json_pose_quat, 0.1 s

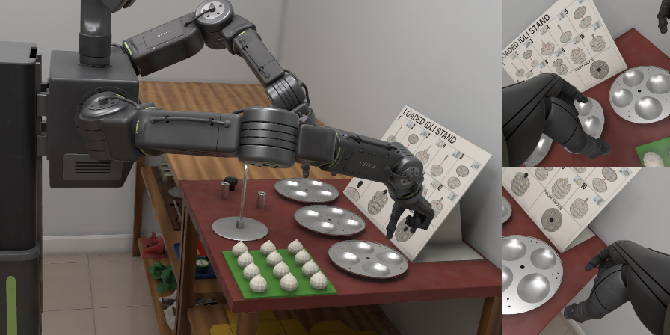R 667 -264 134, -6 17 -98, 94 34 0, 38, tips 13 5 105, 13 74 106, 5 37 62, -8 34 55, -18 33 50. L 550 -70 191, 2 -10 -99, -98 -21 0, 42, tips 13 -1 105, 13 -76 107, 5 -37 63, -8 -34 56, -18 -33 50. Base. Camera -16 -1425 703, 27 90 -33, 96 -25 9
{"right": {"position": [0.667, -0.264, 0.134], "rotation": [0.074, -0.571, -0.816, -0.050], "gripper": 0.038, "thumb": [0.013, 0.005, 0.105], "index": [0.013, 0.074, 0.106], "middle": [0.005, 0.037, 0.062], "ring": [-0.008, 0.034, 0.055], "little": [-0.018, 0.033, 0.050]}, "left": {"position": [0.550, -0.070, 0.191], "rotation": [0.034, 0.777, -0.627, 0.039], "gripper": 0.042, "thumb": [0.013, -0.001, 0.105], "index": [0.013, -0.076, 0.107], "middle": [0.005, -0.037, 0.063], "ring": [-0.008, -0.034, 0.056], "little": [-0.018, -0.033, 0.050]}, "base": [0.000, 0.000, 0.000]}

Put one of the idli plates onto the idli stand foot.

{"right": {"position": [0.679, -0.255, 0.093], "rotation": [0.072, -0.572, -0.816, -0.050], "gripper": 0.045, "thumb": [0.013, 0.000, 0.105], "index": [0.013, 0.079, 0.105], "little": [-0.017, 0.033, 0.049]}, "left": {"position": [0.583, -0.065, 0.127], "rotation": [0.038, 0.798, -0.599, 0.058], "gripper": 0.029, "thumb": [0.013, 0.000, 0.105], "index": [0.013, -0.081, 0.105], "middle": [0.005, -0.037, 0.062], "ring": [-0.008, -0.034, 0.055], "little": [-0.017, -0.033, 0.050]}}
